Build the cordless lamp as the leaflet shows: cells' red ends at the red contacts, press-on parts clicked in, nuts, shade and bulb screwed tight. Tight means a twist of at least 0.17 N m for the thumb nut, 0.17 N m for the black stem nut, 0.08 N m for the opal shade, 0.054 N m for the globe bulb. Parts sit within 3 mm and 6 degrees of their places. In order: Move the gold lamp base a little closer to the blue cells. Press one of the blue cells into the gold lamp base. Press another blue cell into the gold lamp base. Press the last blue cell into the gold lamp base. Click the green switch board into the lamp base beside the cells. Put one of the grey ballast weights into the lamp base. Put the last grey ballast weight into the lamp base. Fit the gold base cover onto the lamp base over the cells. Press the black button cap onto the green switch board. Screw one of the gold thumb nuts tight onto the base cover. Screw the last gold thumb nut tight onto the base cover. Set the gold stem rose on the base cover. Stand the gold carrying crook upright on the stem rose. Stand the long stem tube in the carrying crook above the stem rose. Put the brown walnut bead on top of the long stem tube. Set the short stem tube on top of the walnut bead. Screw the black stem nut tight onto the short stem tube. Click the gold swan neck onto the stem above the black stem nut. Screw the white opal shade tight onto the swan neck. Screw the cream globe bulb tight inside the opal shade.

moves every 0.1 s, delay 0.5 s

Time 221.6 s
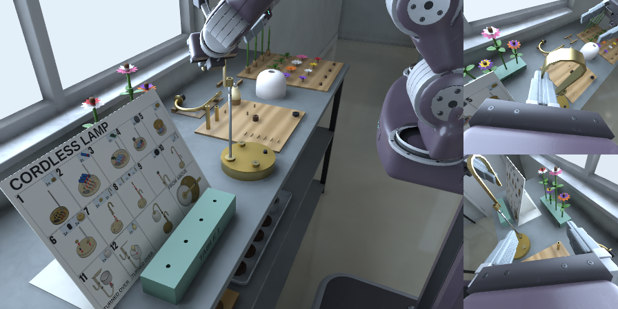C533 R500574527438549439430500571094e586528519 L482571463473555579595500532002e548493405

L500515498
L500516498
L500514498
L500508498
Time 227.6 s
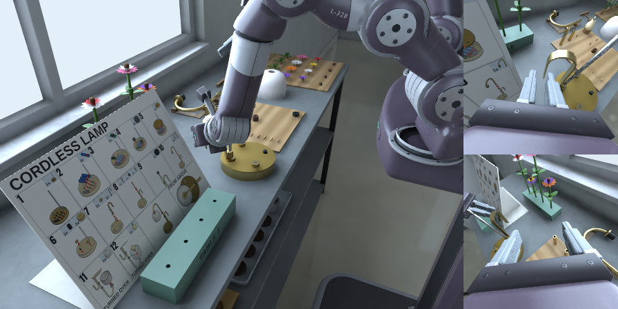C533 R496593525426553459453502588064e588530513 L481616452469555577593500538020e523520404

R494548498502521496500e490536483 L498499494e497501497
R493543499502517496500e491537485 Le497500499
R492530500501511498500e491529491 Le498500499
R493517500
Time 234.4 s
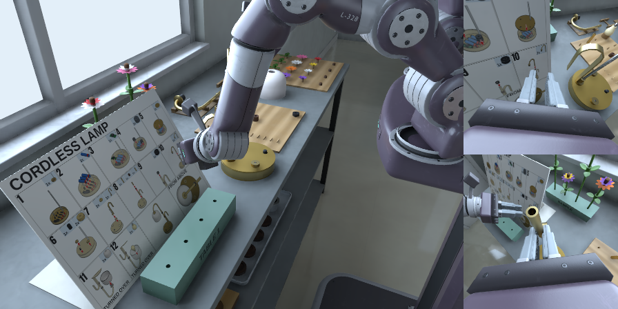C533 R499584470431565469458499591012e592502483 L473616435458555572587500550020e523520393

R502535501
R502536501
R504548502
R501541501
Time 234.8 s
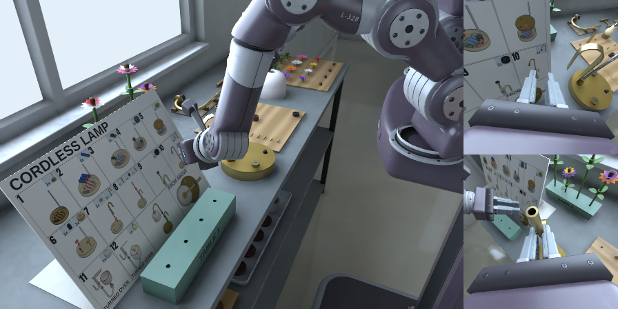C533 R499590470431565468458500591012e590505484 L473616435458555572587500550020e523520393

R503537501
R503536501
R502536501
R502532501
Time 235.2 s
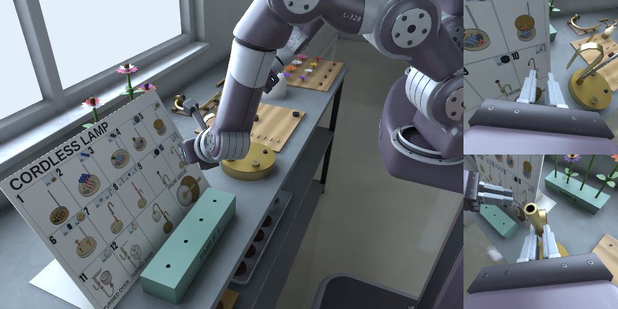C533 R498608470431565468458500591012e585519484 L473616435458555572587500550020e523520393

R502527501
R502519501
R502511501
R502504501
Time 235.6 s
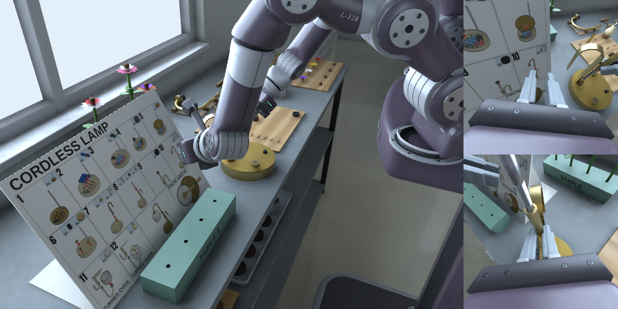C533 R498625470431565468458500591012e581532485 L473616435458555572587500550020e523520393

hold
R502499501
hold
R502499501501500500510
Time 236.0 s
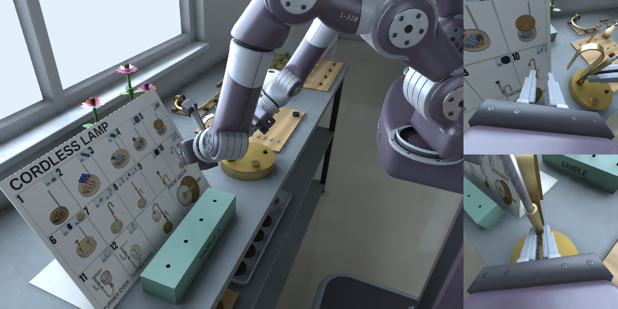C533 R498634470431565469458500591012e578540485 L473616435458555572587500550020e523520393

R502499501501500500509
hold
hold
hold
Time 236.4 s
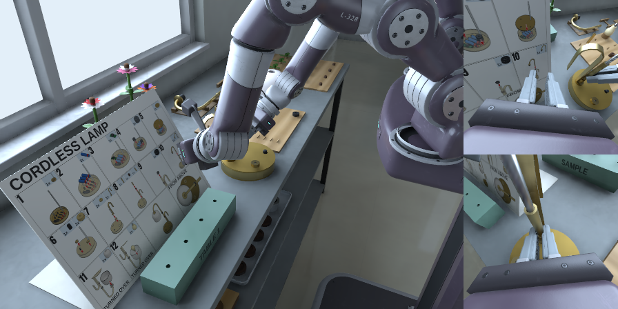C533 R499634470431565469458499591012e579540485 L473616435458555572587500550020e523520393

hold
R506490503
R512481507499501500500
R518481519499504500500
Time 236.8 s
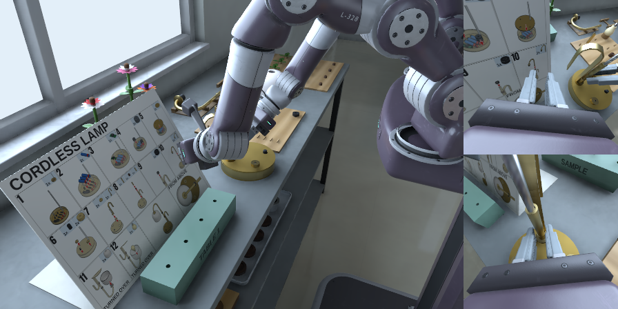C533 R499634470431565469458499591021e579540485 L473616435458555572587500550020e523520393

R521485531500507500514
R521494541500510500500
R520504547500511500500
R519508548500512500500e504500519 Le501500500
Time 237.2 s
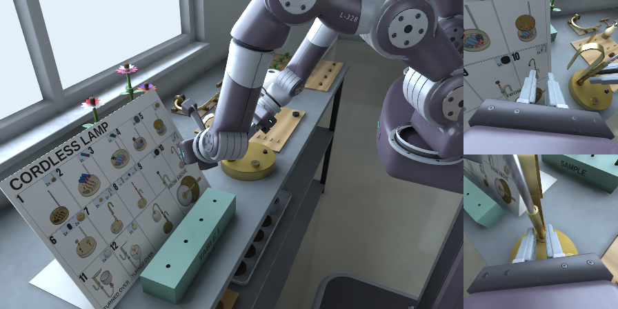C533 R501630472431565469459499591021e581536485 L473616435458555572587500550020e523520393

R519508548500513500500e502500520
R519508549500513500500e506503519
R520508549500513500500e508506519
R521508549500513500500e508505519
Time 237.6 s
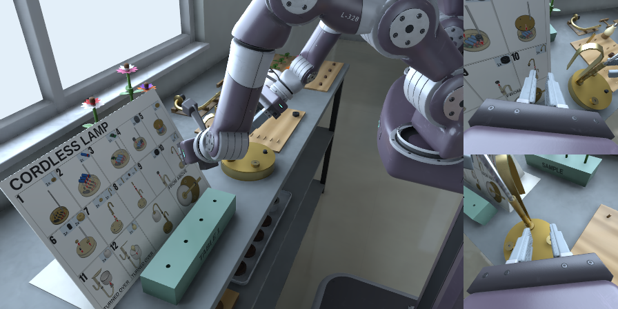C533 R509627485427565477470499595035e587532489 L473616435458555573587500550020e523520393

R520508549500513500500e506506520
R520508549500513500500e505506520
R519508547501513500500e506507519
R515509542501512500500
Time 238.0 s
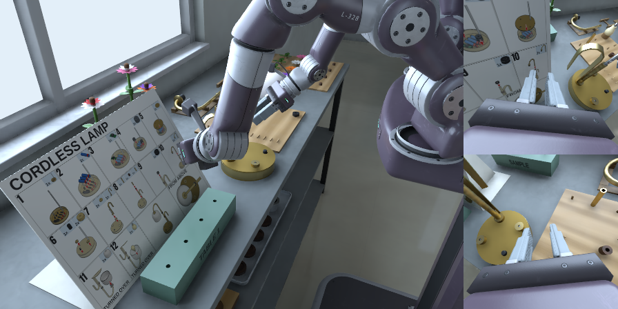C533 R517631509424564492490500599035e590533500 L473616435458555572587500550020e523520393

R509511534500509500500
R502511520500505500500
R496510508
hold
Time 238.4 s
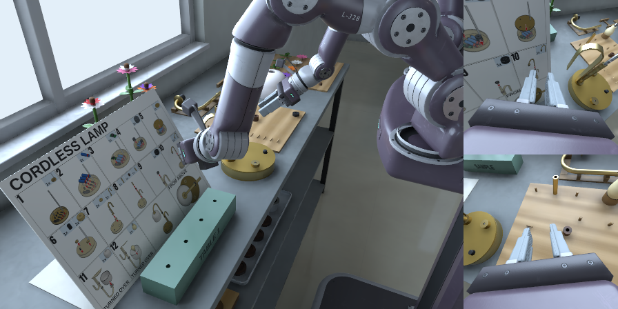C533 R525634528423564504506500600035e592534507 L473616435458555572587500550020e523520393

R500501500
hold
hold
R496505501500501500500
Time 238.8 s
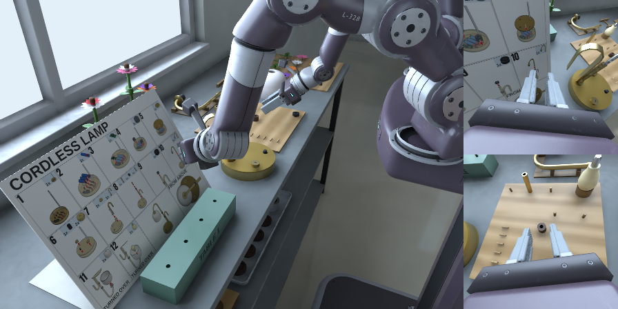C533 R526640540424564512516500599035e593540513 L473616436458555572587500550020e523520393

R492511502
R491513502
R491512501
R492510501
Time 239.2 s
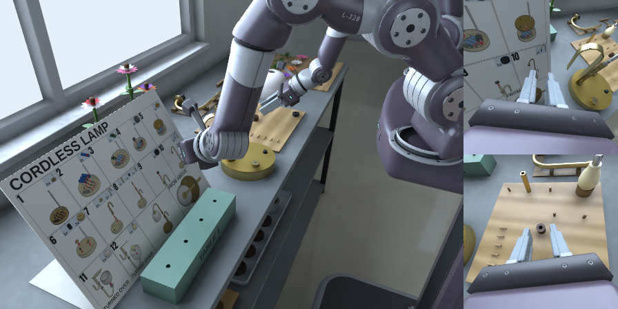C533 R526640540424564513516500599035e592540513 L473616435458555572587500550020e523520393

R494507501
R497503501
R500500500
hold
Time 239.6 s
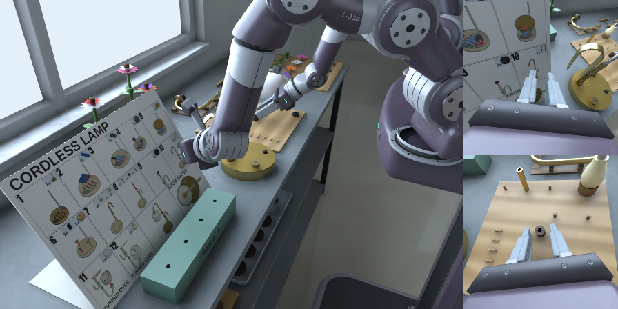C533 R522646541425564513517500599035e589546514 L473616436458555572587500550020e523520393

R501499500500500500480
R501499500
hold
hold
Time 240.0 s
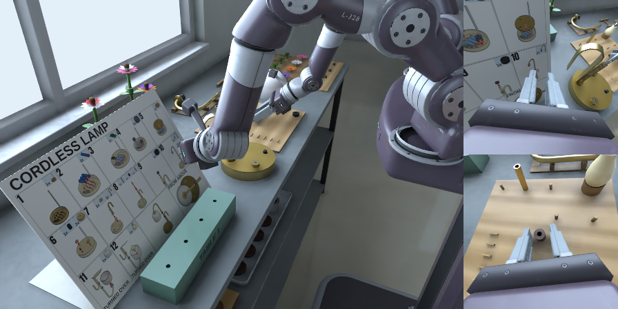C533 R520648541425564513517500599035e588549514 L473616436458555572587500550020e523520393

hold
hold
R501487500
R501474498
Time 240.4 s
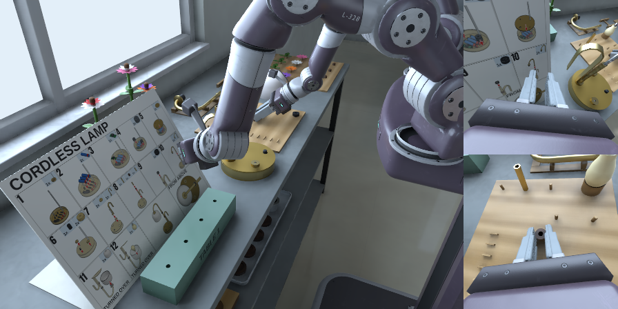C533 R520648541425564513517500599020e588549514 L473616436458555572587500550020e523520393

R499464488500498500500
R497458477500495500500
R496460465500492500500
R495465458500490500500
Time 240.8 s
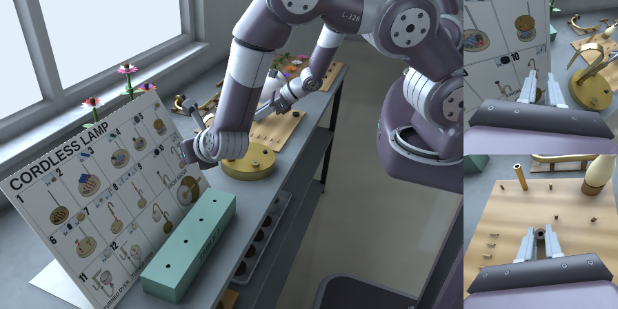C533 R520646541424564513517500598020e588547514 L473616436458555572587500550020e523520393

R494467455499489500500
R494467454499488500500
R494467453499488500500
R494467454499488500500
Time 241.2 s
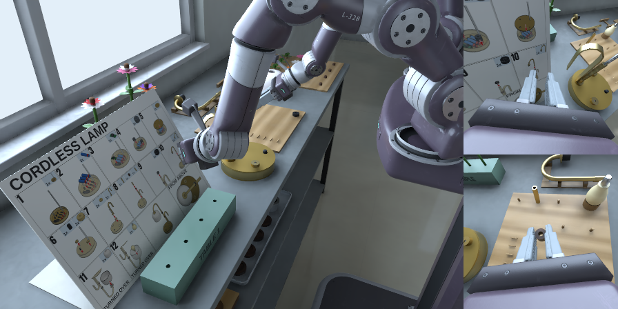C533 R519631534424564510513499599020e591536509 L473616436458555572587500550020e523520393

R495467454499489500500
R495467454500489500500
R495467453500488500500
R495467454499488500500
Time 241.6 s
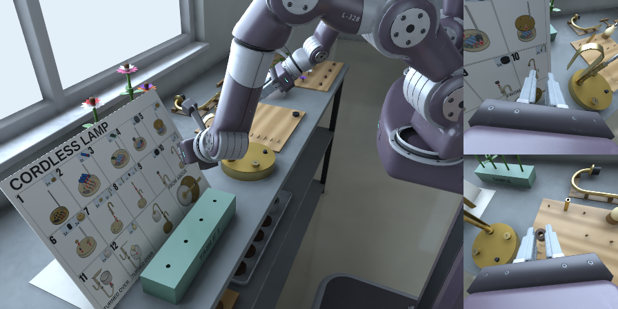C533 R516615512424565497496500600020e595520497 L473616435458555572587500550020e523520393

R495467454499489500500e502476487 Le501500500
R496467455499489500500e501476488 Le502501500
R497470459499490500500
R497474464499491501500
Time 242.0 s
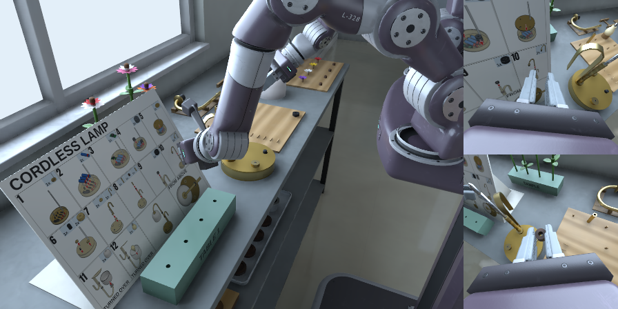C533 R514603495425565487482499598020e598512491 L473616435458555572587500550020e523520393

R498481473499493501500
R499488483500495500500
R500493492
hold
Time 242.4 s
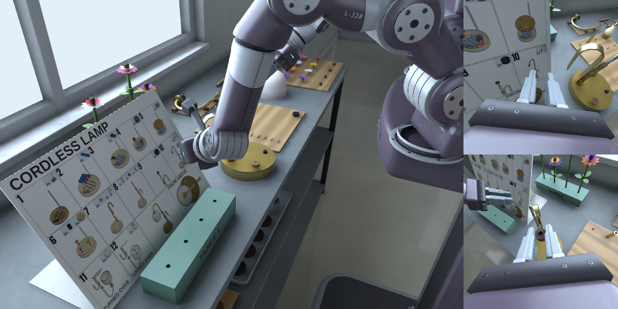C533 R511589476428565475467500594020e600502485 L473616435458555572587500550020e524520393

hold
R502499500
R500499500
R493500503
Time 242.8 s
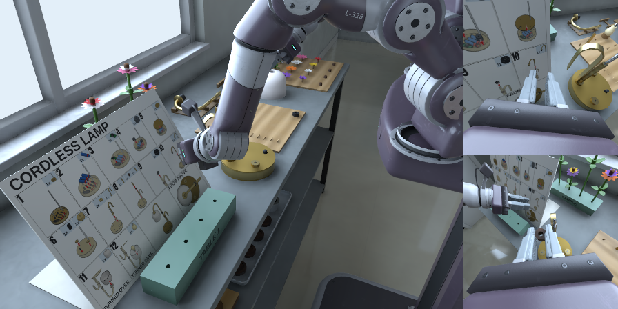C533 R510582465430565469459500591020e601497481 L473616435458555572587500550020e524520393

R485501506
R480502508
R478502509
R482500507
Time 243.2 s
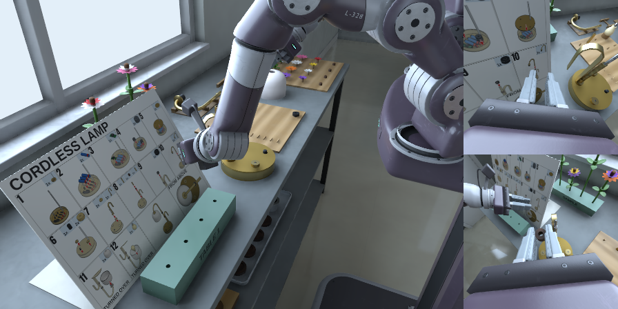C533 R510582465430565468459500591020e601497481 L473616435458555572587500550020e524520393

R488500505
R495503502
R500507501
R502509501
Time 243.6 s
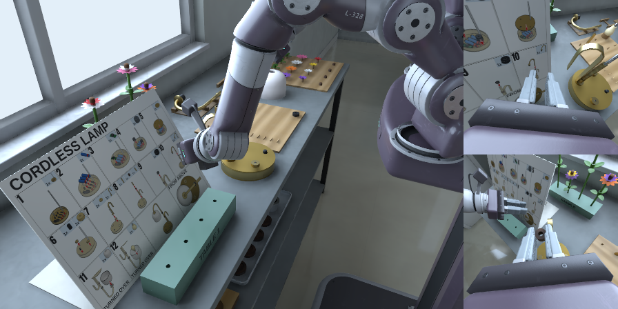C533 R501583468431565468458500591020e593499483 L473616435458555572587500550020e524520393

R502512501
R501520500
R501530500
R502536500
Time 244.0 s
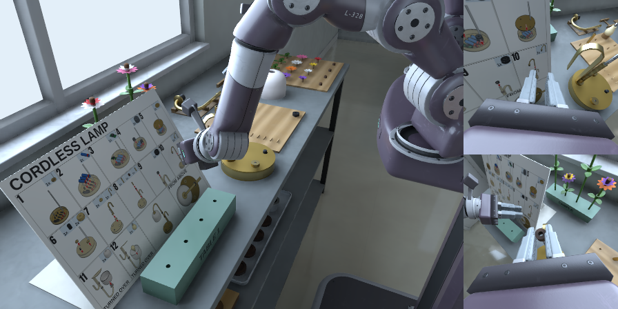C533 R497584469431565468458500591020e590500483 L473616435458555572587500550020e524520393

R502537501
R502535501
R502530501
R502522501
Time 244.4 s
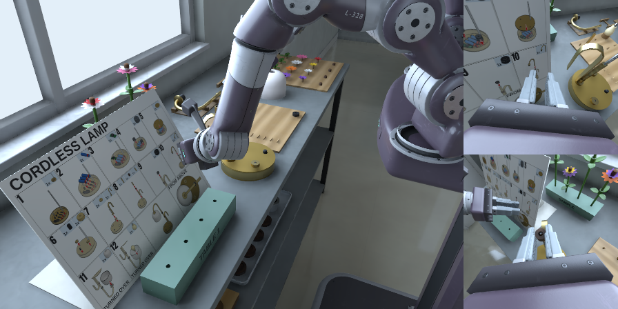C533 R497592469431565468458500591020e587505484 L473616435458555572587500550020e524520393

R502513500
R502505500
hold
hold
